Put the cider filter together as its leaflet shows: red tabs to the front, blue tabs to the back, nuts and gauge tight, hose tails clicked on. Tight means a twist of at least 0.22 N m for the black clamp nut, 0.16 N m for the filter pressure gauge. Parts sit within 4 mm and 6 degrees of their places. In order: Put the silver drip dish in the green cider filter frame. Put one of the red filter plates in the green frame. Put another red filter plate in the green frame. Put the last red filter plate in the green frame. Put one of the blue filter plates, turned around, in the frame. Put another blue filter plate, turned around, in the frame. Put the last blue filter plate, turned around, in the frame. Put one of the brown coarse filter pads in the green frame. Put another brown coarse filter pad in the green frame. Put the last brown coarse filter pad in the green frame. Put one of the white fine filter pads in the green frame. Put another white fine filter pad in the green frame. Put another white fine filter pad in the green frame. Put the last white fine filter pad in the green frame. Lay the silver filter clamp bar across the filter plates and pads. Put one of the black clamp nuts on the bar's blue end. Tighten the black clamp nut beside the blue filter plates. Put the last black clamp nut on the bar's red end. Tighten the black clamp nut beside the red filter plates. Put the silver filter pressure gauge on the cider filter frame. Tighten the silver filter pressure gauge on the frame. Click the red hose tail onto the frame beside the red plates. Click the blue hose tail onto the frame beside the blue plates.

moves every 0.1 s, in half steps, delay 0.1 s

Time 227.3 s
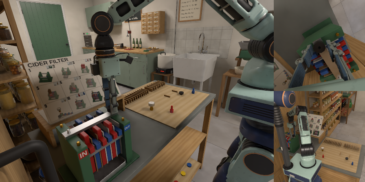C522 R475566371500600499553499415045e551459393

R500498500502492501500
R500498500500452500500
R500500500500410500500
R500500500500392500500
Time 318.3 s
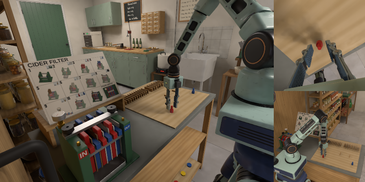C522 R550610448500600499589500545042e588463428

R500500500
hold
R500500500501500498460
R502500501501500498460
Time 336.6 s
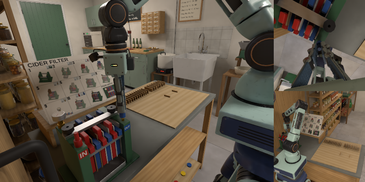C522 R486561360501600500504500600011e554447394

R499508502
hold
R501502503
hold
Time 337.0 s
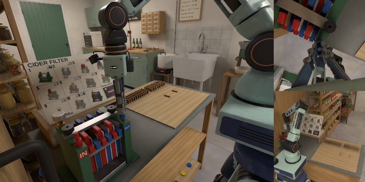C522 R486562360501600500504500600011e553448395

R499502502
R498500499
R497500497
R499500496
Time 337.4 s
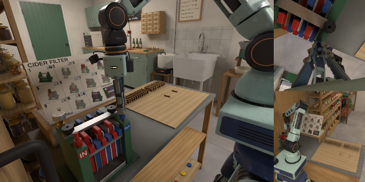C522 R486562360501600500504500600011e553448395

R501500496
R503500497
hold
R501502503
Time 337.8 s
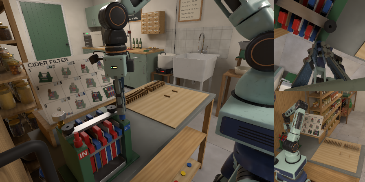C522 R486562360501600500504500600011e553448395

R499506502
R499512502
R498520499
R498526499e487514508
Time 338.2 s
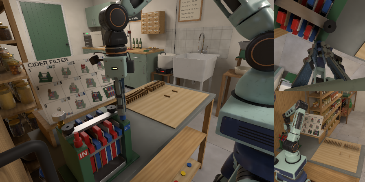C522 R486563360501600500504500600011e552448395

R498528499
R498528499
R498518499
R498508499
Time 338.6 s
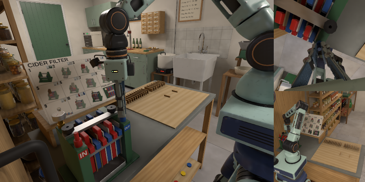C522 R486565360501600500504500600011e551449395

R498498499
R499496497
hold
hold
R498496499500500500530
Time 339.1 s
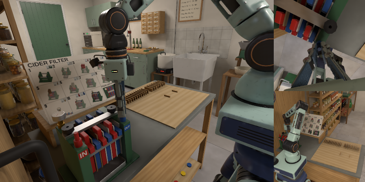C522 R486565360501600500505500600011e552449395

hold
hold
R502500501
hold
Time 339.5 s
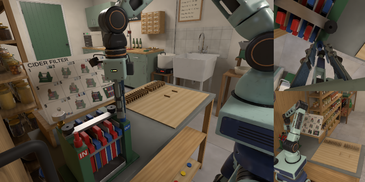C522 R486564360501600500505500600037e552449395

hold
R500500500
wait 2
R500478500
R500458500
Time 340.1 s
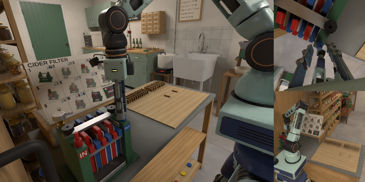C522 R486563360501600500504500600042e553448395

R502448501
R500454500
R498472499500500500500
R500492500
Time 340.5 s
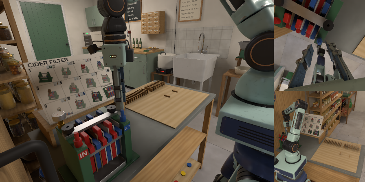C522 R486553360501600500505500600041e557445393

hold
hold
R500482500500500500540e507498504
R500462500500500500540
R500452500500500500540
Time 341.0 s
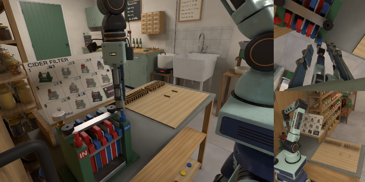C522 R486551360501600500504500600047e559444393

R500456500500500500540
R500474500500500500540
R500492500500500500540
R500500500501500498540
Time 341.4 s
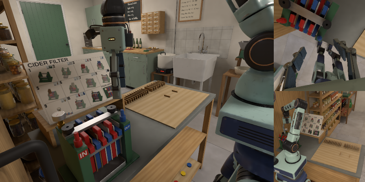C522 R486543360501600500504500600101e562442392

R500500500500500500530
R498500499500500500500
R500500500
hold
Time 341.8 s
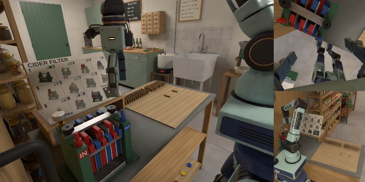C522 R486543360501600500504500600138e561442392

hold
hold
hold
hold
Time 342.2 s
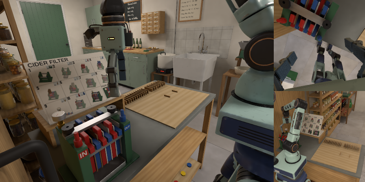C522 R486543360501600500504500600138e561442392

hold
hold
hold
hold
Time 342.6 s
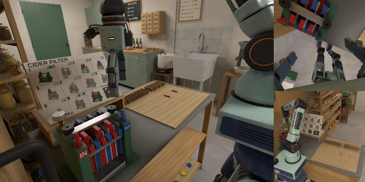C522 R486543360501600500504500600138e561442392

done
